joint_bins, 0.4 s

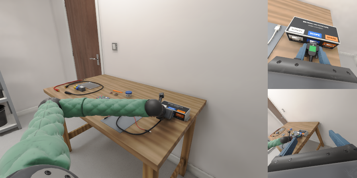R joints 57 32 -25 134 -122 75 34, 655 -55 1138, 64 72 -26, 71 -69 -14, 110. L joints 49 79 -52 129 -148 63 67, 729 449 851, 82 11 -55, 14 -99 0, 39. Torso joints 479. Camera 121 72 1278, 62 70 -36, 75 -66 0

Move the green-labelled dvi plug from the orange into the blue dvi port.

128 128 128 128 128 128 128 255 133 126 123 124 129 127 127 67 128
